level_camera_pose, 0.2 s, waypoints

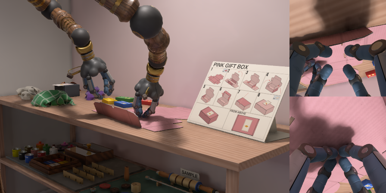R -7 351 1797, -23 91 34, -52 -41 76, 10, tips 0 -14 176, 17 -1 179, 0 17 179, -17 0 179. L -193 262 1816, 31 92 25, -89 19 41, 41, tips 0 32 178, 28 0 177, 0 -29 176, -29 0 176. Base. Camera 373, 0 15 99, 100 0 0
R498588699477591534448459576010t500500500i500500500m500500500r500500500 L452566704531592525411519541041t500500500i500500500m500500500r500500500 B500500500

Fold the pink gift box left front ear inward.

R497592699477591533449459575049t500462514i501498501m500500501 L449566708530594515405527518050t500503501i507500502m500494502r494500502
